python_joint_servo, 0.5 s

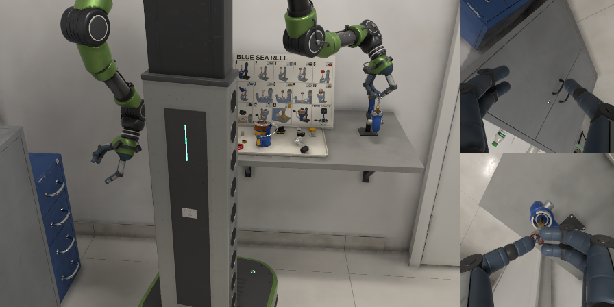R joints 32 10 80 -47 -92 -88, 401 -536 953, -7 -10 -99, 57 81 -12, 6, tips 0 -12 129, 12 11 130, -12 11 130. L joints -16 -46 81 5 -67 85, -82 340 784, -23 66 -71, -54 -70 -47, 72, tips 0 45 145, 12 -44 146, -12 -44 146. Torso joints 824. Base. Camera -1352 -449 1567, 86 23 -45, 26 -97 0
right.servo_j([0.559, 0.171, 1.404, -0.818, -1.609, -1.540])
right.gripper.move(0.006)
right.move_thumb(0.000, -0.012, 0.129)
right.move_index(0.012, 0.011, 0.130)
right.move_middle(-0.012, 0.011, 0.130)
left.servo_j([-0.280, -0.802, 1.419, 0.095, -1.164, 1.489])
left.gripper.move(0.072)
left.move_thumb(0.000, 0.045, 0.145)
left.move_index(0.012, -0.044, 0.146)
left.move_middle(-0.012, -0.044, 0.146)
torso.move(0.824)
base.move(0.000, 0.000, 0.000)

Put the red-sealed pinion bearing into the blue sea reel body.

right.servo_j([0.559, 0.182, 1.316, -0.816, -1.555, -1.483])
right.gripper.move(0.000)
right.move_thumb(0.000, -0.010, 0.128)
right.move_index(0.012, 0.010, 0.130)
right.move_middle(-0.012, 0.010, 0.130)
left.gripper.move(0.073)
left.move_thumb(0.000, 0.046, 0.145)
left.move_index(0.012, -0.045, 0.146)
